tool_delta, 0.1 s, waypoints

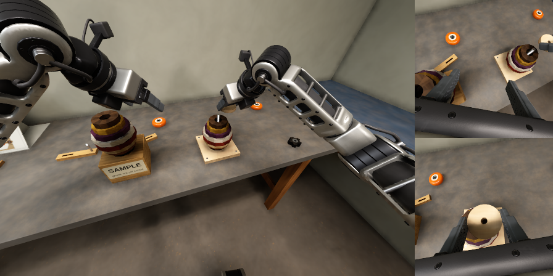R 71 255 441, -28 76 58, 90 0 44, 56. L -163 189 332, 19 78 60, 95 0 -31, 82. Base. Head -6 43. Camera 460, 0 68 73, 100 0 0

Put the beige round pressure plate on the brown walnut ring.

R504471505501500499488 L482448459499499501500 B500500500 E498500
